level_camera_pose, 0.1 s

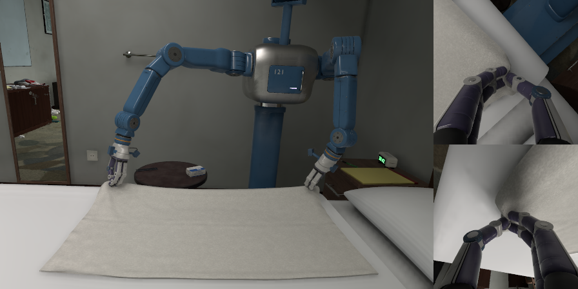R -376 453 1028, -21 95 -22, 73 1 -68, 0, tips 0 -3 145, 12 12 147, -12 10 147. L 399 454 1075, -29 92 27, 68 0 73, 0, tips 0 9 146, 12 -6 147, -12 -6 147. Camera 1101, 1 27 96, 100 -5 0
R406613507479595478573501432000t500500500i500500500m500500500 L600614519471592527568500573000t500500500i500500500m500500500

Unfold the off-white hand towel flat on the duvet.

R405613507478595478573501432000t500523486i500479490m500480491 L600613520470591528569500573000t500473484i500522488m500522488
